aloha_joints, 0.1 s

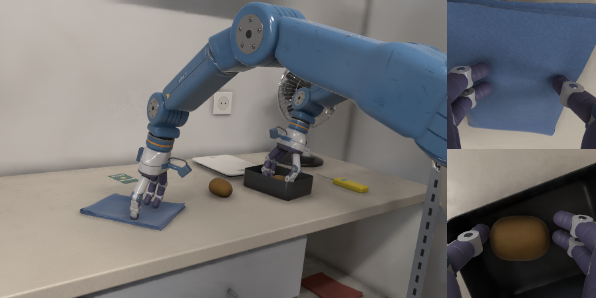R joints 107 -1 45 23 -60 -1, 715 -135 41, 5 33 -94, 99 -15 0, 68, tips 0 -43 146, 12 42 146, -12 42 147. L joints 111 4 55 -9 -44 -51, 725 280 20, 18 10 -98, -60 80 -3, 66, tips 0 42 146, 12 -41 146, -12 -41 146. Torso joints 766. Camera -111 730 372, 76 -61 -21, -61 -79 8
[1.935, 0.061, 0.960, -0.157, -0.771, -0.885, 0.52, 0.000, 0.042, 0.146, 0.012, -0.041, 0.146, -0.012, -0.041, 0.146, 1.870, -0.024, 0.777, 0.395, -1.052, -0.023, 0.54, 0.000, -0.043, 0.146, 0.012, 0.042, 0.146, -0.012, 0.042, 0.147, 0.766]

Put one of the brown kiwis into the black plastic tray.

[1.918, 0.063, 0.938, -0.148, -0.775, -0.893, 0.54, 0.000, 0.044, 0.146, 0.012, -0.042, 0.147, -0.012, -0.041, 0.146, 1.938, -0.021, 0.789, 0.382, -1.111, 0.000, 0.56, 0.000, -0.044, 0.146, 0.012, 0.043, 0.146, -0.012, 0.043, 0.147, 0.766]
